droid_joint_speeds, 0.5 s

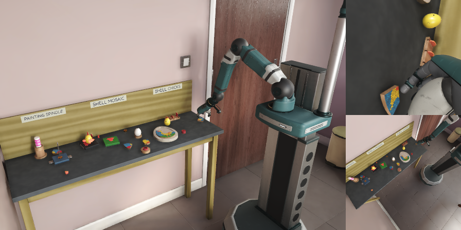R joints 80 52 112 -25 -58, 132 -548 50, -46 -36 -81, 79 -59 -18, 32, tips 15 15 125, 15 79 126, 6 44 74. Torso joints 719. Base. Camera 1323 921 924, -49 -77 -42, -84 54 0

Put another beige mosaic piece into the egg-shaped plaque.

[0.01, 0.17, -0.07, -0.35, 0.33, 0.67, 0.000, 0.000, 0.000, 0.000, 0.000, 0.000, 0.000, 0.000, 0.000, 0.000, 0.000, 0.000, 0.000]
